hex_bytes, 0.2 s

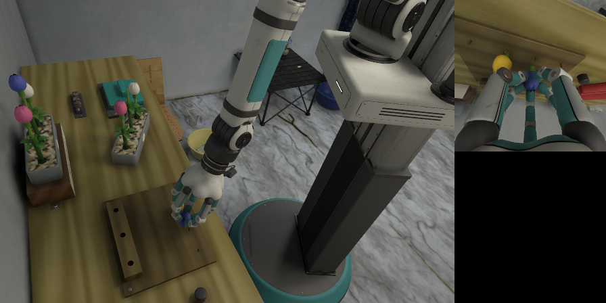R -23 642 439, -34 91 -25, -14 -31 -94, 25, tips 0 -19 147, 20 -7 147, 13 17 147, -12 17 146, -17 -5 147. Camera 718, 9 69 72, 99 -12 0

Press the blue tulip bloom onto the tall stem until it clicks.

6EF7DC6878207DF85DF1C8007E181D8327F882C81B82D82A7D98328307C37EE82F
